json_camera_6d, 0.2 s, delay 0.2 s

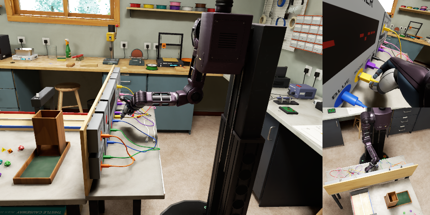R -211 47 1271, -54 77 33, -8 -44 90, 4, tips 13 27 104, 13 51 105, 5 36 62, -9 34 55, -18 32 50. Base. Camera 611, 6 -93 -38
{"arm": {"position": [-0.211, 0.047, 1.271], "rotation": [-0.837, -0.461, -0.295, -0.076, -0.436, 0.897], "gripper": 0.004, "thumb": [0.013, 0.027, 0.104], "index": [0.013, 0.051, 0.105], "middle": [0.005, 0.036, 0.062], "ring": [-0.009, 0.034, 0.055], "little": [-0.018, 0.032, 0.050]}, "base": [0.000, 0.000, 0.000]}

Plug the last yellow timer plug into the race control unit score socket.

{"arm": {"position": [-0.211, 0.047, 1.271], "rotation": [-0.837, -0.461, -0.295, -0.076, -0.436, 0.897], "gripper": 0.000, "thumb": [0.013, 0.032, 0.104], "index": [0.014, 0.044, 0.105], "middle": [0.005, 0.037, 0.062], "ring": [-0.009, 0.034, 0.056], "little": [-0.017, 0.032, 0.050]}, "base": [0.000, 0.000, 0.000]}
